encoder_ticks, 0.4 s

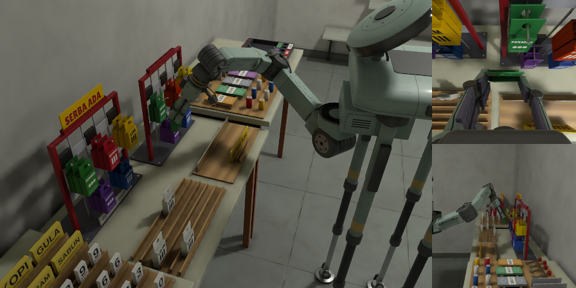R joints 47 112 -63 103 -90 98 -114, 757 57 1016, 49 -6 -87, -12 -99 0, 51. Torso joints 528. Base. Camera 368 1159 1729, 18 -79 -59, -97 -23 0
2588,3317,1335,3222,1026,3168,749,51,528,0,0,2048

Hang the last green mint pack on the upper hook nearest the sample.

2609,3313,1332,3158,1013,3159,665,50,528,0,0,2048
